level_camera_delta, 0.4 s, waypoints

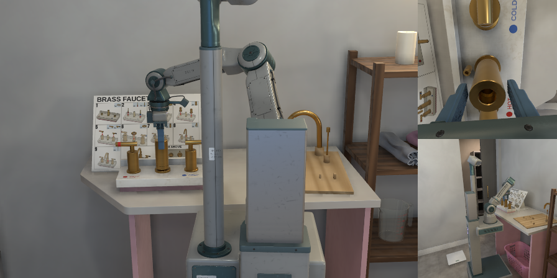R -177 553 1757, 0 100 0, 9 0 -100, 55. Base. Camera 706, -1 29 96, 100 2 0

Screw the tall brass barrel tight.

R500505500500464500500
